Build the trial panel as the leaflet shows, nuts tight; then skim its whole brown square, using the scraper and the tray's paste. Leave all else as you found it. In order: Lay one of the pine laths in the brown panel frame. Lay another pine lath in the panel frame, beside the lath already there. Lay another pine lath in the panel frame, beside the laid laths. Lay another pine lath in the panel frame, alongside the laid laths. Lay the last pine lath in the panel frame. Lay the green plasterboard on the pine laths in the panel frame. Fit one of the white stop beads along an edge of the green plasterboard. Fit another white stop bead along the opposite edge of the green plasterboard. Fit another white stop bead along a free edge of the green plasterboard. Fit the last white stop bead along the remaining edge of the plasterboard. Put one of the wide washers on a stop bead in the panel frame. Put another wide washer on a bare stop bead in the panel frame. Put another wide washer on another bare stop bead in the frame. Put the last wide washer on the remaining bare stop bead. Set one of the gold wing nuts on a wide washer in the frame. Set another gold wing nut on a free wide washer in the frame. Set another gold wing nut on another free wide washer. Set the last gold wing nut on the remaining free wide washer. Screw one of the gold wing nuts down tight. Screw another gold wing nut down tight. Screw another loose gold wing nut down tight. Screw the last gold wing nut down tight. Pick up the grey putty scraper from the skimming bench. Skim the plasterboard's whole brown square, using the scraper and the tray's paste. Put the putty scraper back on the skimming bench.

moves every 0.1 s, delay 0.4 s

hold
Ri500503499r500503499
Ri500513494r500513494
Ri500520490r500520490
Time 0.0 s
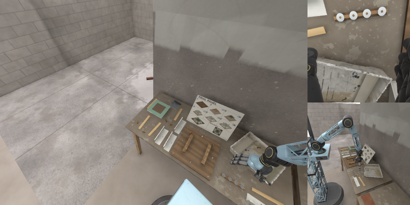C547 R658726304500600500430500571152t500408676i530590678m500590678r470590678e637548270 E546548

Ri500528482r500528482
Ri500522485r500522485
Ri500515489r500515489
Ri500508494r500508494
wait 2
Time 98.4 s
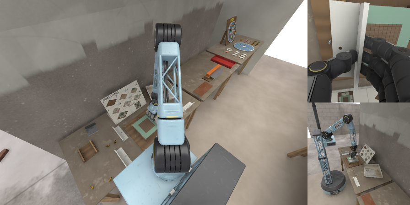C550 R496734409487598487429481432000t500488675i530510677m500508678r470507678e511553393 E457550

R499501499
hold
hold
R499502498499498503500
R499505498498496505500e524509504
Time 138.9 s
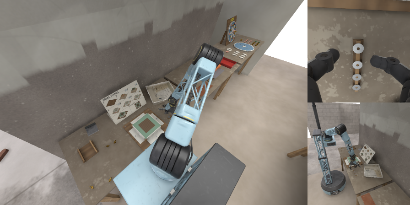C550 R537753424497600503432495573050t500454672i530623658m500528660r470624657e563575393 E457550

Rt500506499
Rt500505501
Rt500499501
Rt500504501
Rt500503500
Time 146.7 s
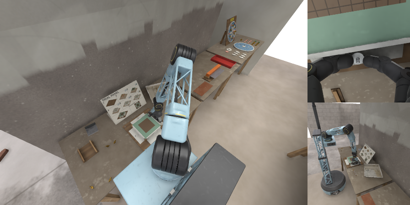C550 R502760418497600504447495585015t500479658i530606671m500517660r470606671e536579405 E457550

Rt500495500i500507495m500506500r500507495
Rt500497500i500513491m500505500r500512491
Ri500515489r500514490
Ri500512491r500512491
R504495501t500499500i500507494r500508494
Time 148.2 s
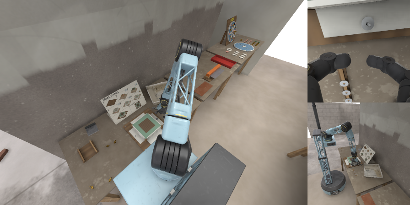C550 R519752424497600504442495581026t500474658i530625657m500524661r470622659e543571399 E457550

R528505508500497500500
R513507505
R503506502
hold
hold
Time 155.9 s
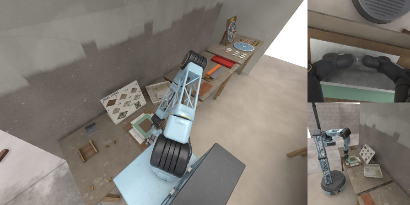C550 R502758368497600496441495419014t500478658i530606670m500516660r470614666e552589403 E457550

hold
Rt500501499m500498499
R500499500t500501500m500499500
Rt500499500m500501500
R500499500
Rt500498500m500502500
Rt500498500m500502500
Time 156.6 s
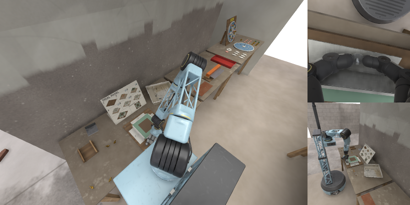C550 R502760368497600496441495419014t500478658i530606670m500516660r470614666e552591404 E457550

Rt500495500i500507496m500507500r500504497
Rt500496500i500512493r500507494
Rt500498500i500513491r500506495
Ri500511491r500505496
Rr500509493
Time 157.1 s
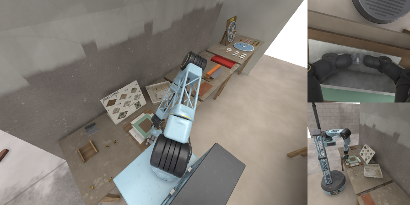C550 R502760368497600496441495419018t500477658i530606670m500518661r470614666e552590403 E457550

Ri500503498
Ri500503497r500505496
Ri500504497r500502498
R500498500i500506495r500501499
R501487501
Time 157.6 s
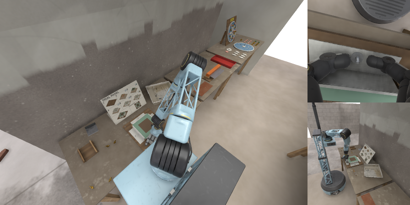C550 R502760368497600496441495419027t500474658i530617663m500524661r470621660e552590403 E457550

R502472503500502500500i500503497
R511465515500509500500
R521468529500517500500
R530479541500525500500i500504496
R533490546500531500500
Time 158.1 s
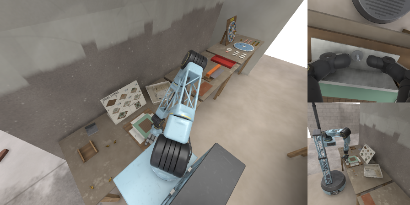C550 R502756368497600496441495419027t500474658i530624658m500524661r470624657e552588403 E457550

R534497548500535500500
R534499548501536500500
R531500543501534500500i500504496
R527500536500530500500
R523499533500528500500
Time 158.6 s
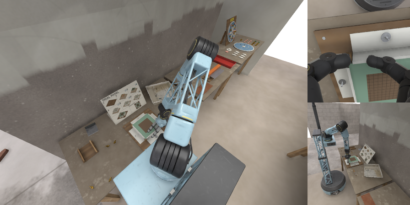C550 R516745388496600497411495455027t500474658i530622659m500524661r470624657e555565392 E457550

R521499532501527500500e510501496
R523500530500526500500e530508491
R526500531500526500500e535510489
R527499538500529500500e534512489
R530500544501532500500e531515491
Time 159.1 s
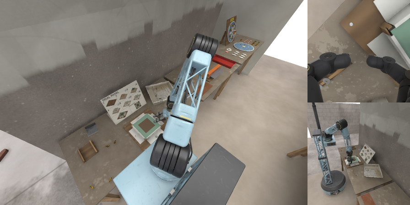C550 R531744408495600501401495509027t500474658i530622659m500524661r470624657e556563391 E457550

R534502547501531500500e527518494
R534506545501526500500e521521498
R524515534500518500500e513525504
R514522522501510500500e504525509
R507519510501504499500e500518508
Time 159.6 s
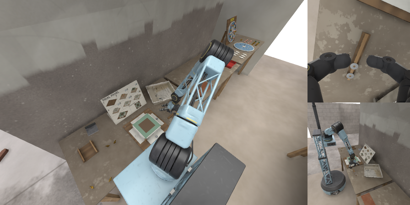C550 R544744426496600503416495555027t500474658i530622659m500524661r470624657e570568386 E457550

R503511503e497509506
Re497502503
R499501499501500500500
hold
hold
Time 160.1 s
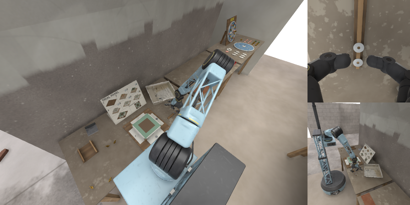C550 R553753439497600503432495573027t500474658i530622659m500524661r470624657e577581388 E457550

R498510499
R497520499
R497523499
R499518500
R501510499
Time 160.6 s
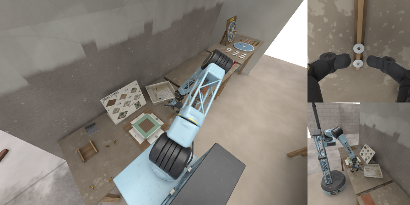C550 R553754440497600504432495573027t500474658i530622659m500524661r470624657e576582389 E457550

R500504499
hold
hold
hold
hold
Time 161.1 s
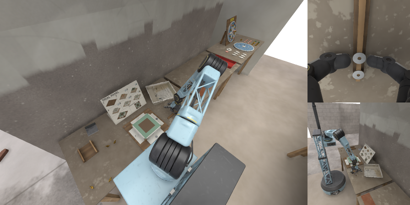C550 R552762439497600504432495573027t500474658i530622659m500524661r470624657e574588392 E457550

Rt500504500i500503497m500496500
Rt500505500m500494500
hold
Rt500504500i500503497m500494499
Rt500503500
Rt500498500m500499499
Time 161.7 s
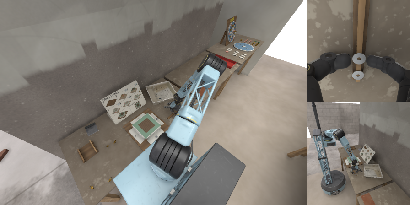C550 R552762439497600504432495573024t500475658i530622660m500522661r470624657e574588392 E457550

Rt500500498i500502498m500497498r500498502
R500500500i500499501m500496498r500494505
Rt500502499i500497503m500496499r500493506
Ri500496503r500493506
Ri500496503r500493506
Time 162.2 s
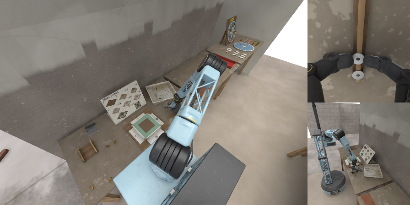C550 R552762439497600504432495573016t500478658i530621661m500517660r470624657e574588392 E457550

Rt500503499i500497502
Ri500496503r500497502
hold
Ri500496503m500496499
Rr500497502
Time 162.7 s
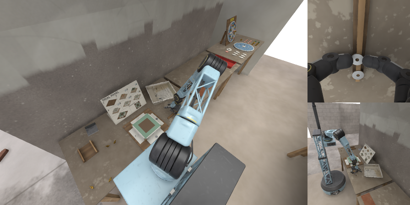C550 R552762439497600504432495573015t500478658i530615665m500516660r470615665e574588392 E457550

hold
R500498500
R500496500
R500490500t500503499r500498501
R499480499
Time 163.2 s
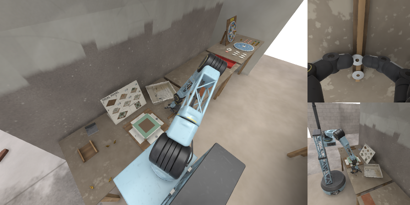C550 R552762439497600504432495573014t500479658i530611668m500516660r470612667e574588392 E457550

R493469498500497500500
R481461496500494500500m500496498r500497501
R465465494499489500500e491472493
R450477492499484500500e481481502
R442490489499479500500
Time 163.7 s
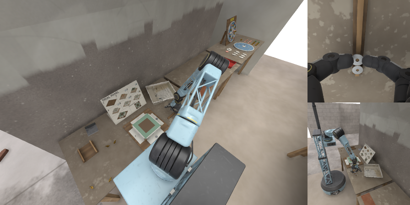C550 R551754439497600504431495572014t500479658i530610669m500516661r470609669e574581390 E457550

R437497489499476500500
R437500489500474500500
R438500489500472501500e469504515
R438500489499471501500e473505513
R438500489499471500500e472507513
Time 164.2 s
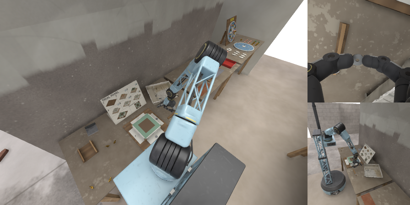C550 R529743435496600503414495551014t500479658i530610669m500516661r470606670e565571390 E457550

R438500489500472500500e470508513
R438500488500472500500e470509513
R438500489500473501500e468511513
R438500489500475501500e467511512
R438502489500477500500e465514512
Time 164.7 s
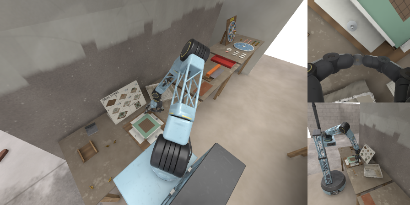C550 R497743429495600500400495502014t500479658i530610669m500516661r470606670e548572398 E457550

R438504489500480500500e462515511
R449512491500485501500e465519511
R465523493500491501500e472525511
R483525497500496501500e481522508
R494517499500498500500e491515505
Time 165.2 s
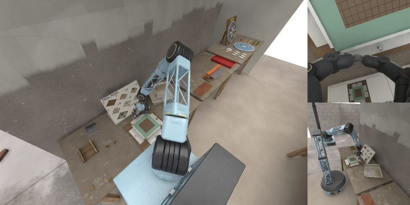C550 R465744423496600498410495458014t500479658i530610669m500516661r470606670e531578405 E457550

R499507500
hold
hold
hold
hold
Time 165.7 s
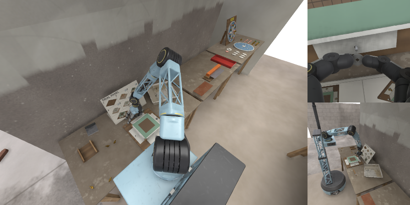C550 R452754421496600497416495446014t500479658i530610669m500516661r470606670e518588410 E457550

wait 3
R504502496
R507505492501501500500
R505505493
R501504497
hold
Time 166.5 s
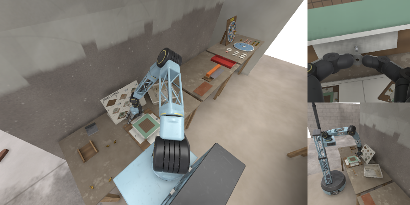C550 R452754420496600497416495447014t500479658i530610669m500516661r470606670e518588410 E457550

hold
hold
R500500500
hold
R500501500
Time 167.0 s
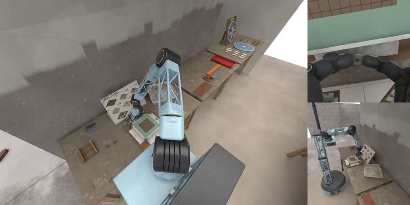C550 R453756419496600498415495447014t500479658i530610669m500516661r470606670e516588410 E457550

R500502500499499500500
R500504499
R501504500
R500506500
R500508500
R500507500
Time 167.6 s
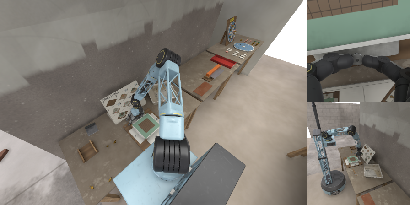C550 R454757419496600497416495447014t500479658i530610669m500516661r470606670e517589410 E457550

R500506500
hold
hold
hold
R500499500t500502499m500497498r500500501
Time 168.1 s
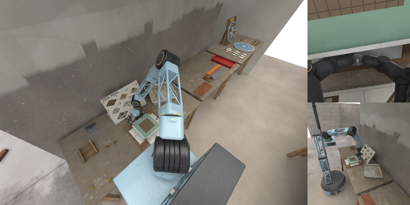C550 R454760419496600497416495446013t500479658i530610669m500516660r470606670e516591410 E457550

Rt500501500m500499500r500500501
R500499500t500499500m500501500r500499500
Rr500499500
Rt500498500m500502500
Rt500498500
Rt500496500i500504497m500505500r500506496
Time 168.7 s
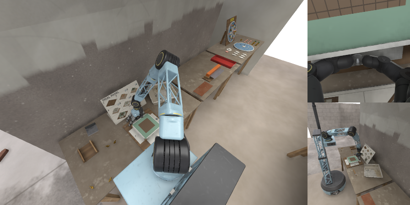C550 R454760419496600497416495446014t500479658i530610669m500516660r470606671e516592411 E457550

Rt500495500i500509493m500506500r500512492
Rt500497500i500510492r500515490
Rt500499500i500510492r500513491
Ri500507494r500508494
R500491500m500501499r500504496e506494498
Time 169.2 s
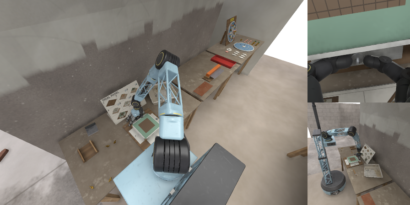C550 R454760419496600497416495446022t500475658i530613666m500520660r470610668e516592411 E457550

R500474500i500502498r500502498e511481494
R501457501m500501500r500502498e516468490
R503444502e521458485
R512445508e529460483
R527456519e540472484
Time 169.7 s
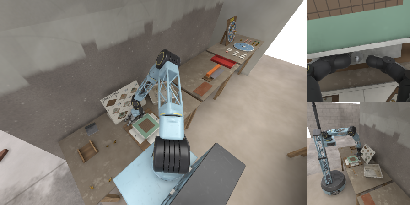C550 R454755419496600497416495446026t500474658i530624658m500523660r470623658e518588409 E457550

R541473528499503500500t500499500e546488488
R552491531499507501500e546498490
R558502528500513501500e543502491
R561506522500520500500e538501490
R562505519500526499500e533497488
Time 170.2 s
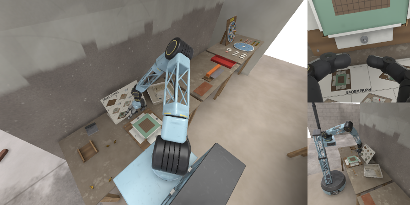C550 R463732426496600497415495447026t500474658i530624657m500524660r470624657e534572402 E457550

R563505517500530499500e530496487
R563505515500532500500
R564507513500533500500
R564509512500532500500
R563511511500531499500e524503490
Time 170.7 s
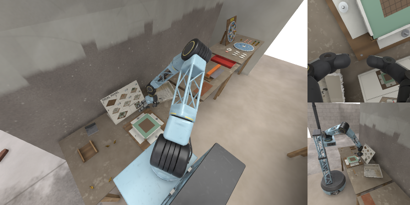C550 R494733438494600499402494483027t500474658i530624657m500524660r470624657e553571396 E457550

R562514509500529499500e525508491
R562518507500525499500
R561520506501519500500
R561521506501512500500
R556521504
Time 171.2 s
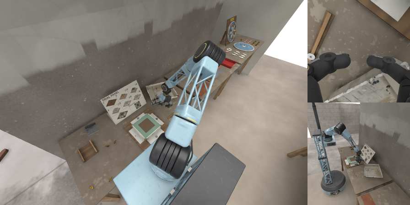C550 R528739444495600501408495539027t500474658i530624657m500524660r470624657e567573390 E457550

R546521503500502499500
R530519502e519521495
R513513501e509514499
R504507500e501507502
Re497500502
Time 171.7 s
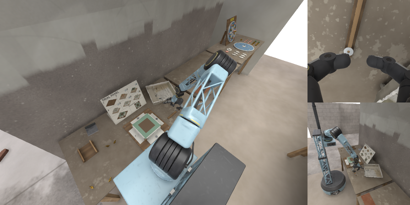C550 R555748446495600502418494557027t500474658i530624657m500524660r470624657e580581386 E457550

hold
hold
hold
R497510499
R496519499
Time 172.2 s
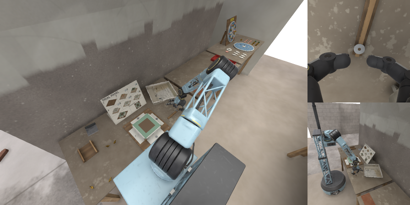C550 R561754447496600503418495557027t500474658i530624657m500524660r470624657e585588385 E457550

R496522499
R499517500501500500500
R500509499
R500502500
hold
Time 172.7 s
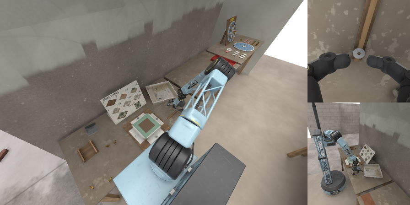C550 R560758447496600503418495557027t500474658i530624657m500524660r470624657e584590387 E457550

hold
Rt500502500m500498500
Rt500505500m500495500
Rm500495500
Rt500504500m500495500
Rt500503500m500495500
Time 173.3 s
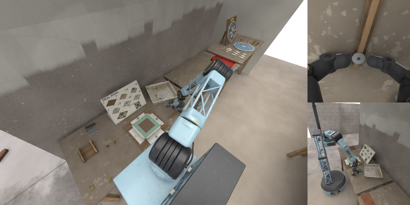C550 R560762446496600503418494557027t500474658i530624657m500524660r470624657e583593388 E457550

Rt500503500m500496500
Rt500499500m500499499
Rt500501499i500497503m500496498r500497503
Ri500493506r500493506
Rm500496498
